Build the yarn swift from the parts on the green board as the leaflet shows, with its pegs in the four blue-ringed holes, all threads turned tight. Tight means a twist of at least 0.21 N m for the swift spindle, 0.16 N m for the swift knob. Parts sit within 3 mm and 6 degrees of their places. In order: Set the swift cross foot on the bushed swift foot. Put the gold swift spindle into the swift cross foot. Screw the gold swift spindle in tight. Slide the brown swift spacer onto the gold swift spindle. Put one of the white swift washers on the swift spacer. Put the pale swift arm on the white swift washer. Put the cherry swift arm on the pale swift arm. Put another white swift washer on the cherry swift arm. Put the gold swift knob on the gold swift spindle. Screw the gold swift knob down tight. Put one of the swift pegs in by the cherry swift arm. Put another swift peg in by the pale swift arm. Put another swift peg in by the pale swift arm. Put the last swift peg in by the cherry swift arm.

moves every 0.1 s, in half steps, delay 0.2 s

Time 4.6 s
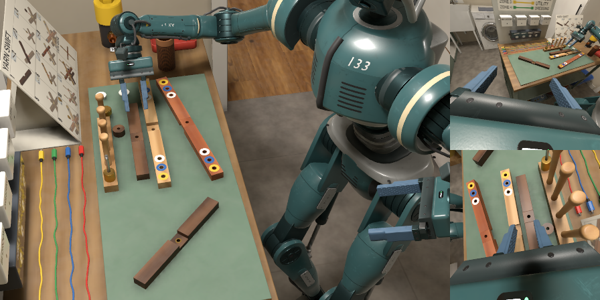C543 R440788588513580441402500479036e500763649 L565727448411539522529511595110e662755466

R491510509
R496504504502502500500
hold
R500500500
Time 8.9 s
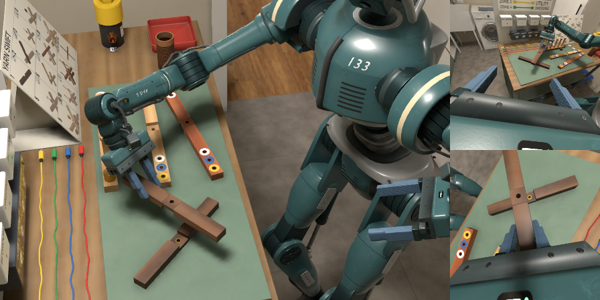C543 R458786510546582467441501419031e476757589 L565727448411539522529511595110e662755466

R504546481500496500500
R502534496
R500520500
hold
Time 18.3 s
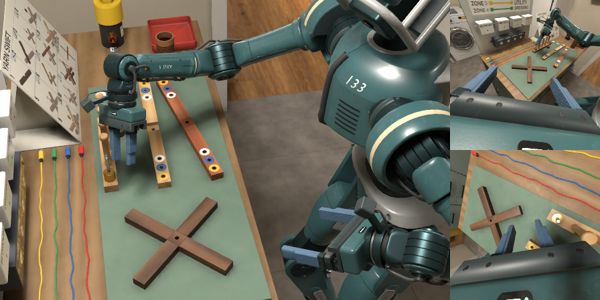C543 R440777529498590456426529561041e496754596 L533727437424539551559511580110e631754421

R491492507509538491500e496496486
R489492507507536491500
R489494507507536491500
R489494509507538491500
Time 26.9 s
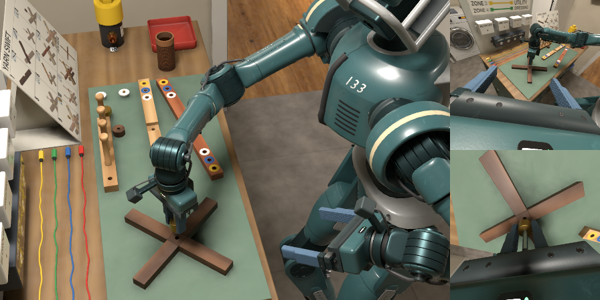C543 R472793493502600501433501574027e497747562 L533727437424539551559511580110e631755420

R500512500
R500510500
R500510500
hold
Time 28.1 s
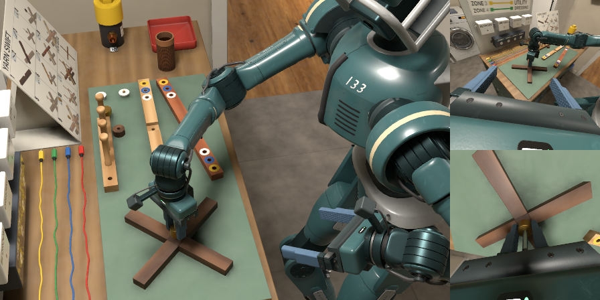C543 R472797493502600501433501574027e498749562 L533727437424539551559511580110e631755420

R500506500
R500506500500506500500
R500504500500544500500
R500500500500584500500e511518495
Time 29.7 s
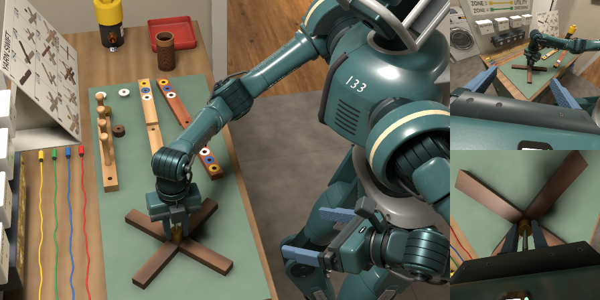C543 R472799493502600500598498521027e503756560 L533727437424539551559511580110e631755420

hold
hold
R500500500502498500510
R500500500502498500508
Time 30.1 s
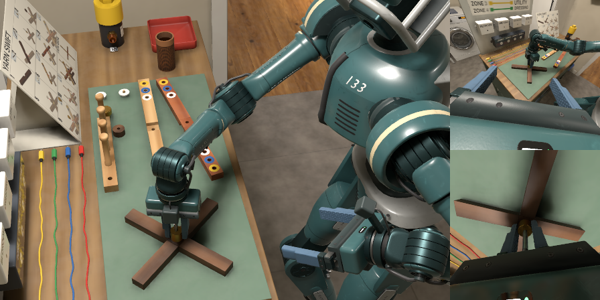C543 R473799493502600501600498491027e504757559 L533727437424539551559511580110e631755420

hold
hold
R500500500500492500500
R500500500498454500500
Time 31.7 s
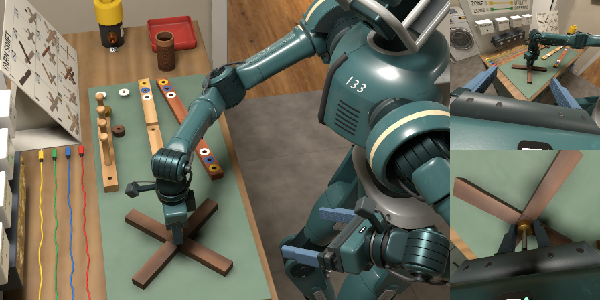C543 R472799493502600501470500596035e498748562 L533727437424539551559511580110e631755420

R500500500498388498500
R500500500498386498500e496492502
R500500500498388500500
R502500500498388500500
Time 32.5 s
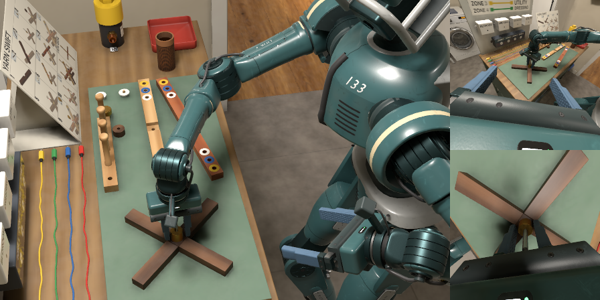C543 R473799493502600501407502464035e495743563 L533727437424539551559511580110e631755420

R500500500498386500500
R500500500498388500500
R500500500498388498500e500498500
R500500500500388498500
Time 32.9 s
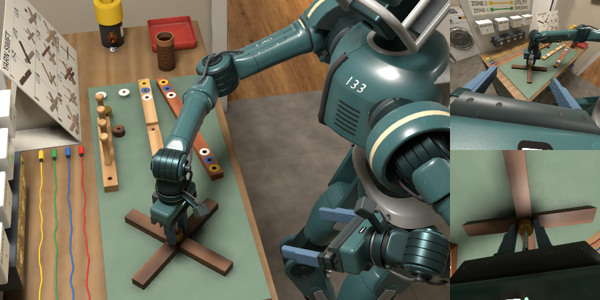C543 R473799493502600501462502407035e494740563 L533727437424539551559511580110e631755420

R500500500500386500500
R500500500498388500500
R500500502498394498500
R500500500500432500500
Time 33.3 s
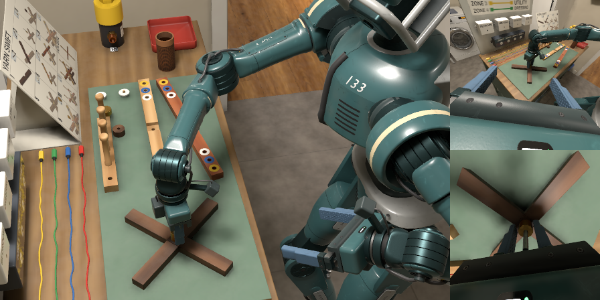C543 R472799493502600501542500409035e494738563 L533727437424539551559511580110e631755420

R500500500500474500500
hold
hold
R500500500500502500465
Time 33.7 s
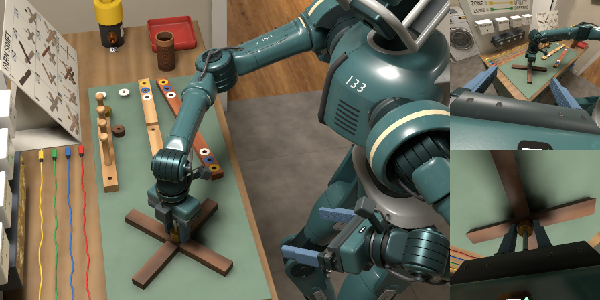C543 R473799493502600501581499442035e494737563 L533727437424539551559511580110e631755420

hold
R500500500500500500500
hold
R498500500500506500500
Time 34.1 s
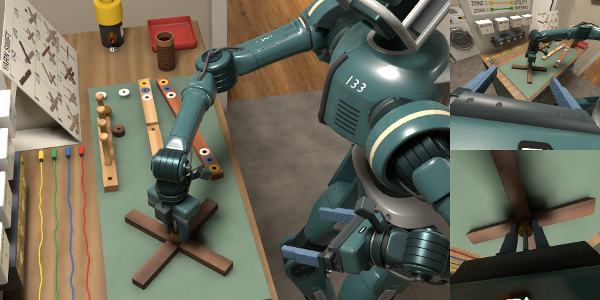C543 R473799493503600501581499441028e494737563 L533727437424539551559511580110e631755420

R498500500500544500500
R498500500500584500500
R498502500502604502500
R498502500502606502500
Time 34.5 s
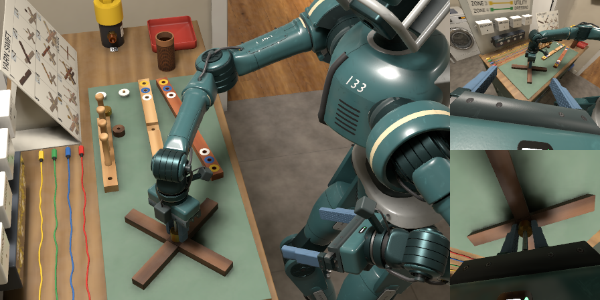C543 R473799493503600501573499432027e494737563 L533727437424539551559511580110e631755420

R498502500502606502500e504514500
R498502502502608500500
R500502502502608500500
R500502502504606500500
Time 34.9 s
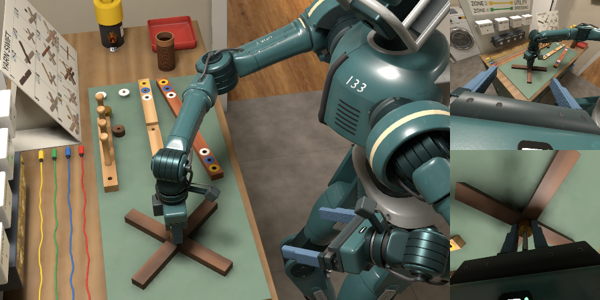C543 R473799493502600500506500400027e494739564 L533727437424539551559511580110e631755420

R500502502504606500500
R500502504504606500500
R500502504504606500500
R500502504504606498500e507516493
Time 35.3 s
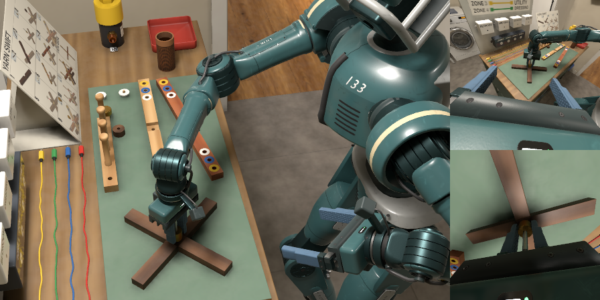C543 R472799493502600500434501425027e495741564 L533727437424539551559511580110e631755420

R502502504504608498500
R502502502506608497500
R502502502506606497500
R504500502504606498500
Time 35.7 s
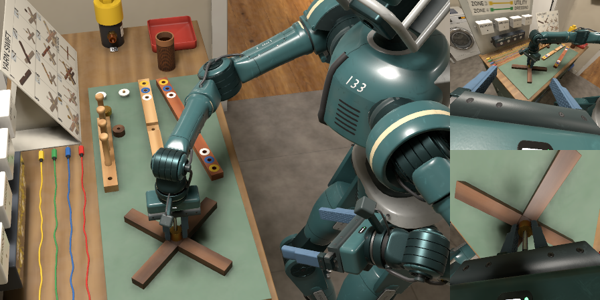C543 R472800493502600499400502493027e496744564 L533727437424539551559511580110e631754420

R504500502502606498500
R504500502502606500500
R504500500502606500500e509518493
R504500500502606498500
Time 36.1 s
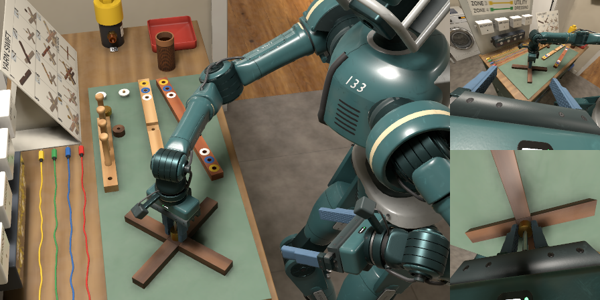C543 R472800493502600500424501565027e497746563 L533727437424539551559511580110e631754421

R502500500502606498500
R500500500502606500500
R500500498502606500500
R500500498502608498500
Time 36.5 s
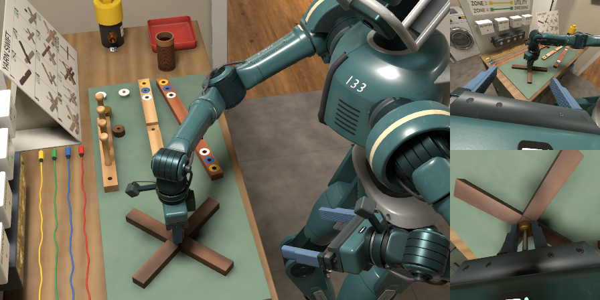C543 R472800493502600500491500600027e498750562 L533727437424539551559511580110e631754420

R500500498502606498500
R500500500502606500500e513518489
R500500498504608500500
R500500498502606498500
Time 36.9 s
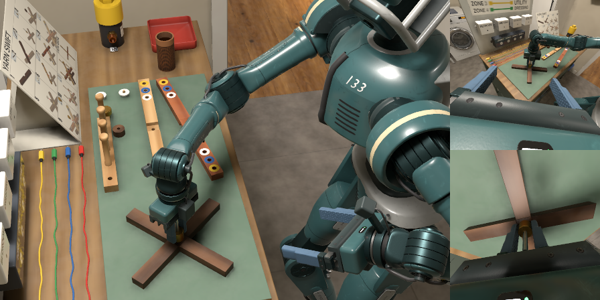C543 R473800493502600500563499578027e500752561 L533727437424539551559511580110e631754420

R498500500502606498500
R498500500502600500500
R500500498502564500500
R500500498502524500500
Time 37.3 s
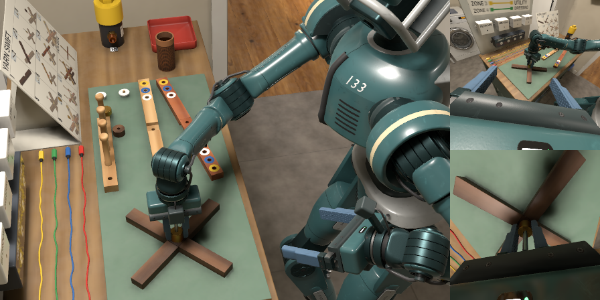C543 R473800493502600500599498511027e503756560 L533727437424539551559511580110e631755420

hold
hold
R500500500500500498510
R500500500500500498508
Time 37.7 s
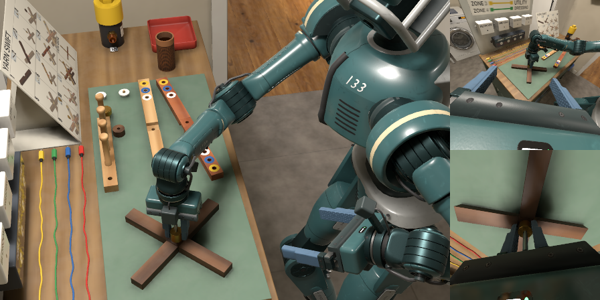C543 R473800493502600501598498482027e504757559 L533727437424539551559511580110e631754420

R500500500502498500500
R500498500502498500500
R500498500500492500500
R500500500500456500500
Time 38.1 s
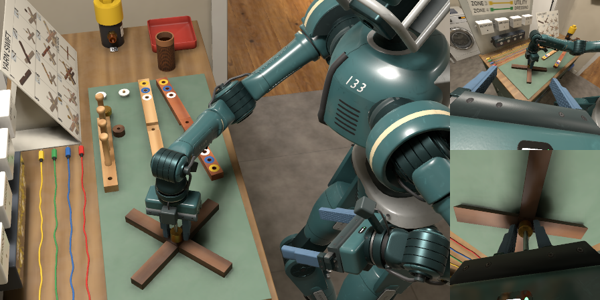C543 R473800493502600501598498482035e504757559 L533727437424539551559511580110e631755420

R500502500500418500500
R500500500498398500500
R500500500498394498500e491490507
R500500500498394498500
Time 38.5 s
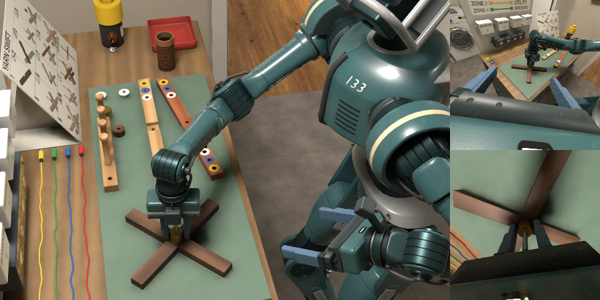C543 R473800493502600501599498513035e503755559 L533727437424539551559511580110e631755420

R500500500500394500500
R500498500500394500500
R500500500498392500500
R500500500498392500500
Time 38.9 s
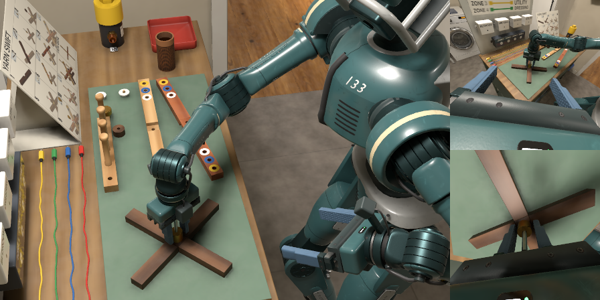C543 R472800493502600501562498578035e500752561 L533727437424539551559511580110e631755420

R500500500498394498500
R500500500498394498500
R500500502498392500500
R500500500498394500500e496492502
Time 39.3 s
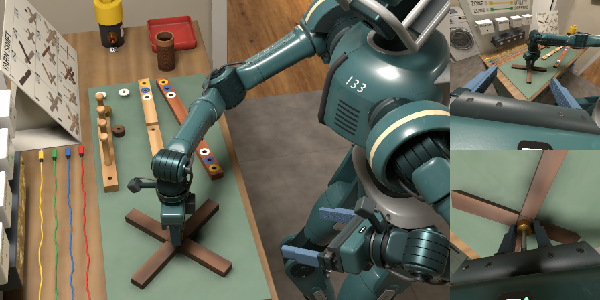C543 R473800493502600501490499599035e498749562 L533727437424539551559511580110e631755420

R500500500500394500500
R502500500500394500500
R500500500498394500500
R500500500498394498500
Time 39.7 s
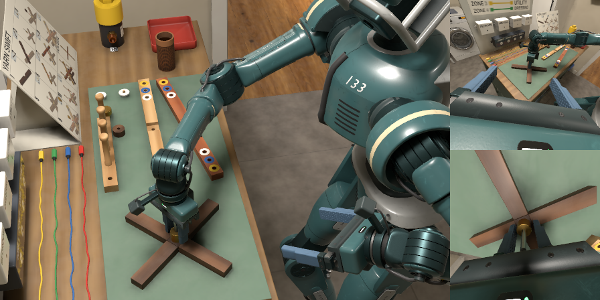C543 R473800493502600501422501563035e497746563 L533727437424539551559511580110e631755420

R500500500500394498500
R500500500500392500500
R500498500498394500500
R500500500498392498500e498496502
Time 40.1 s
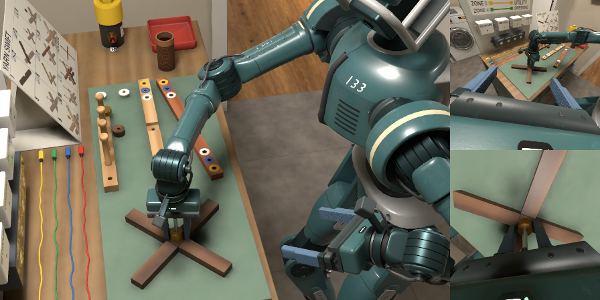C543 R473800493503600501400503491035e496743563 L533727437424539551559511580110e631755420

R500500500498394498500
R500500500500392498500
R498500500500394500500
R500500500498394500500
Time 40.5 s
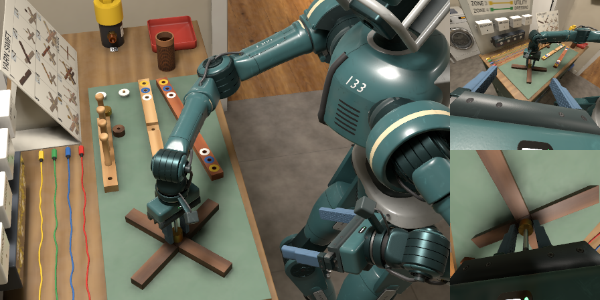C543 R473800493503600501436502424035e495741563 L533727437424539551559511580110e631755420

R500500500498394498500
R500498500498394498500
R500500500500394500500
R500500500500394500500
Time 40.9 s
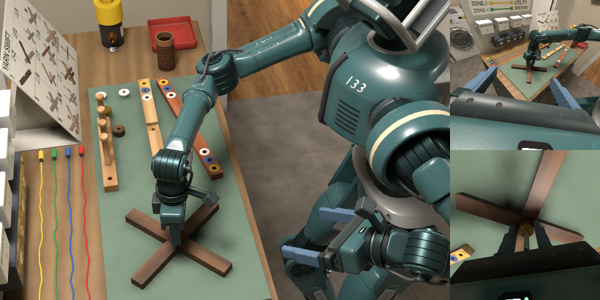C543 R472800493502600501508501400035e494739563 L533727437424539551559511580110e631755420

R500500500498400498500
R500500500498438498500
R500500502500474500500
R500500500
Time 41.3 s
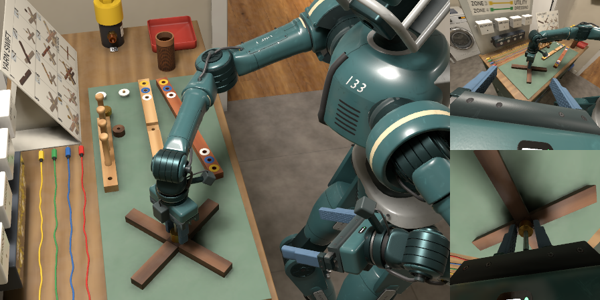C543 R473800493503600501574499433035e494737563 L533727437424539551559511580110e631755420

hold
hold
R500500500500502500465
hold
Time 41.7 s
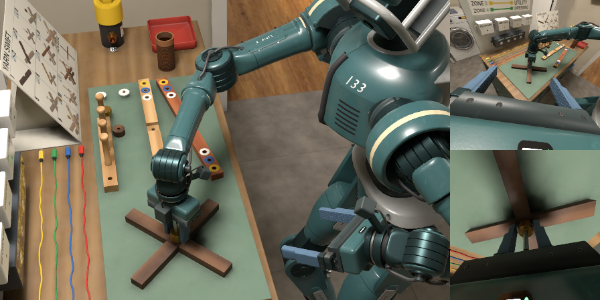C543 R472800493503600501581499442035e494737563 L533727437424539551559511580110e631755420

hold
hold
R500502502500506500500
R500502502500542500500e502514502
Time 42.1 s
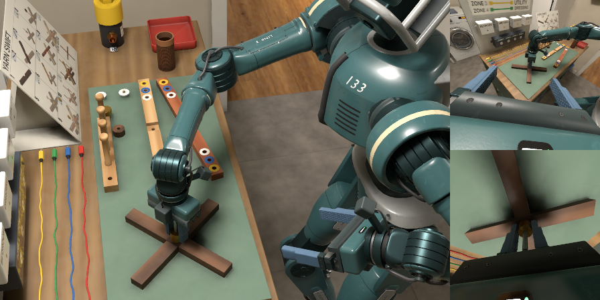C543 R473799493503600501581499441027e494737563 L533727437424539551559511580110e631755420

R498502502502582500500
R498502502502604502500
R498502502502608502500
R498502502502608500500
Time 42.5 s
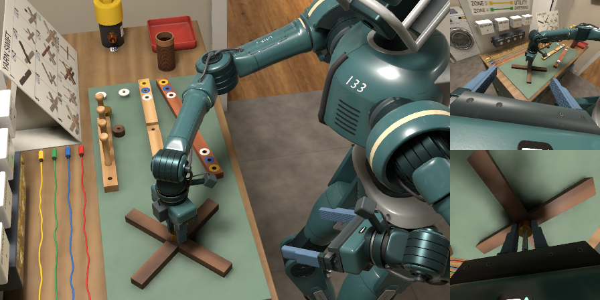C543 R473800493503600501552499415027e494738563 L533727437424539551559511580110e631755420

R498502502502608500500
R498502502502608502500
R498502504504606500500
R500502504504606500500
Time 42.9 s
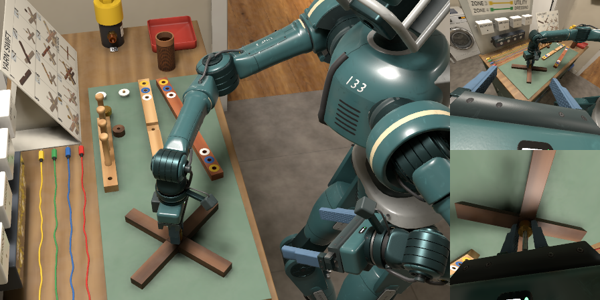C543 R473800493502600500477501403027e494740563 L533727437424539551559511580110e631755420

R500502504504606500500
R502502504504606500500e506516495
R502502504504606498500
R502502502504606498500
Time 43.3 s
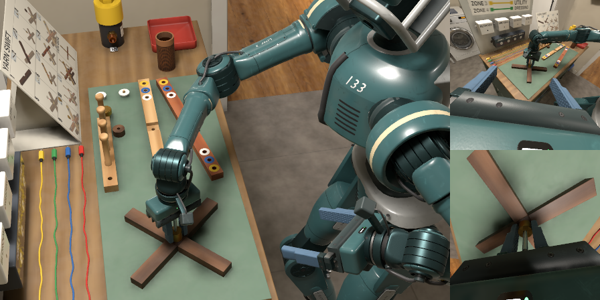C543 R472800493502600499415501447027e495741564 L533727437424539551559511580110e631755420

R502502502504606498500
R502502502504606498500
R504502502504606498500
R504502502504606498500
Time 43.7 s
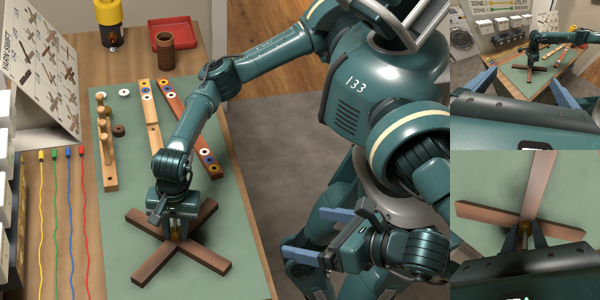C543 R472800493501600500402501521027e496744564 L533727437424539551559511580110e631755420

R504502502504606498500e511518493
R504502502502608498500
R504502500502606498500
R504502500502606498500
